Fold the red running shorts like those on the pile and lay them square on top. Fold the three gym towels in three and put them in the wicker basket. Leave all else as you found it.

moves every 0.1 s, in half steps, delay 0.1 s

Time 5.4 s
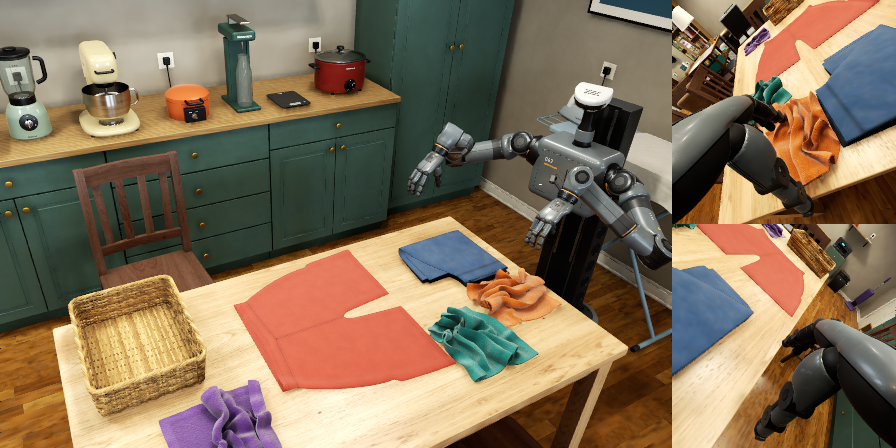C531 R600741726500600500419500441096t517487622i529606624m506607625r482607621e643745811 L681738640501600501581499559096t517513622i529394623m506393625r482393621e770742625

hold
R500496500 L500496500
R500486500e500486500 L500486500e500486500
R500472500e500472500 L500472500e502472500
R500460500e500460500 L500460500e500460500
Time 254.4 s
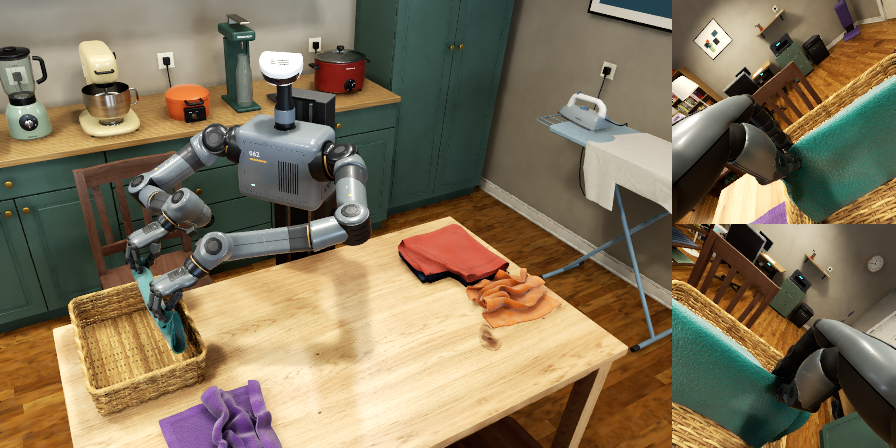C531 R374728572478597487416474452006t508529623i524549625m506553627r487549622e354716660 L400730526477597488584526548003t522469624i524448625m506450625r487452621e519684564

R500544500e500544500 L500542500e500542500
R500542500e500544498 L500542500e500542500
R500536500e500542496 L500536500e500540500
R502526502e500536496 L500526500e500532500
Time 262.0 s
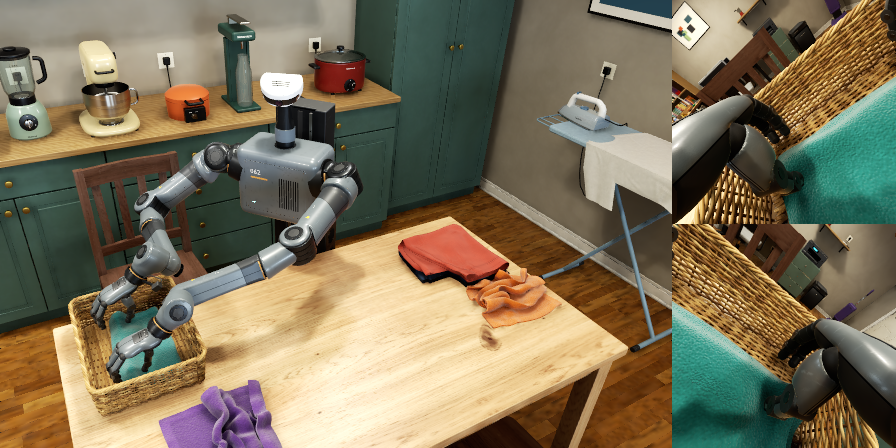C531 R353768561488599494412486454053t517512623i527581624m506581624r484581621e355733663 L377769515483598491587519546052t517487623i527419624m506419625r484419621e483707574

R500488500 L500490500
R500488500 L502490500
L502492500
L500496500
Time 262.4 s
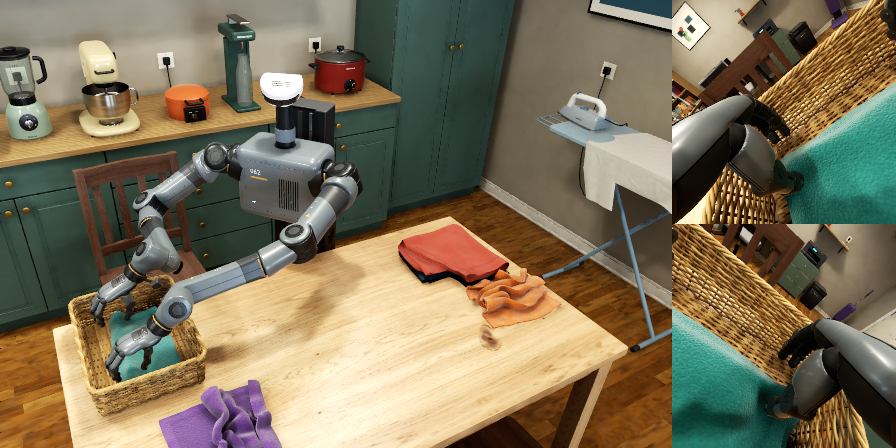C531 R353765561488599494412486454053t517512623i527581624m506581624r484581621e354732663 L377767515483598491587519546052t517487623i527419624m506419625r484419621e483705573

hold
hold
R504500502t500497500i500503500m500503500r500503500 L502502502t500503500i500498500m500497500r500497500
R508502503498500502500t500492500i501508500m500509500r499509500 L506504505t500509500i501492500m500492500r499492500
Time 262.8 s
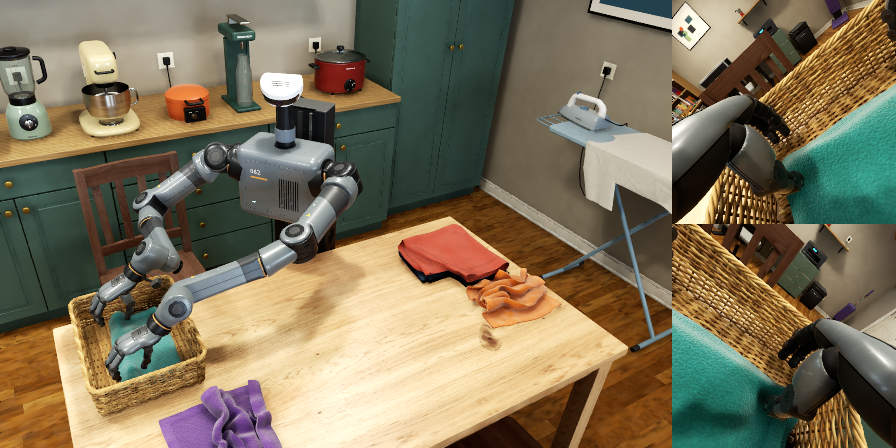C531 R353765561488599494412486454053t517512623i527581624m506581624r484581621e354732663 L377766515483598491587519546052t517487623i527419624m506419625r484419621e483705573

R508504503t500487500i501513500m500514500r499514500 L508504503t500514500i501487500m500486500r499487500
R508504505498500504500t500488500i501512500m500512500r499512500 L508504503t500513500i501488500m500488500r499488500
R508504505 L506504503
R506504505500500502500 L506504503m500497500
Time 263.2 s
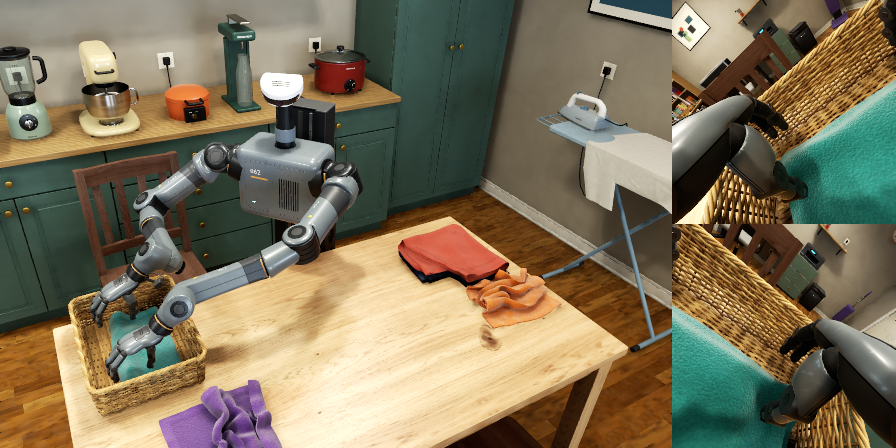C531 R354766562486599493412484454077t517501623i528594624m506594625r483594621e355732663 L379767515483598491587519545077t517500623i528407625m506406625r483406622e485706572

R506504503500500502500 L508504505
R508504503498500504500 L508506505
R508504505 L508504503
R506504505500500502500 L506502503
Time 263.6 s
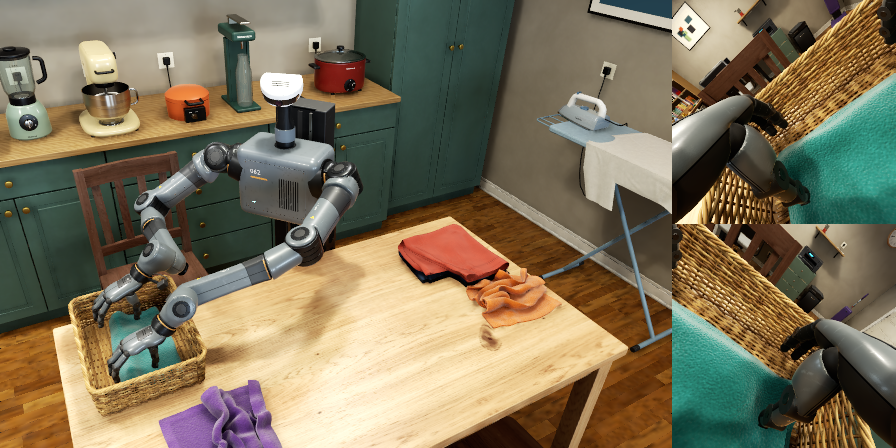C531 R355767563484598492413482454083t517497623i528596624m506596625r483596621e355733664 L380768516484598491587519546083t517504623i528404625m506404625r483404621e487706571

R504504502
hold
hold
hold
